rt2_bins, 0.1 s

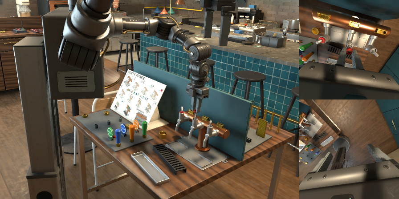R 436 -340 690, 0 0 -100, 0 -100 0, 110. L 575 183 252, 0 0 -100, 47 -88 0, 19. Base. Camera 140 -1113 817, 14 92 -36, 99 -15 2

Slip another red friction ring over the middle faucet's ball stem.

0 128 128 128 128 128 128 0 128 128 126 128 128 128 222 128 128 128
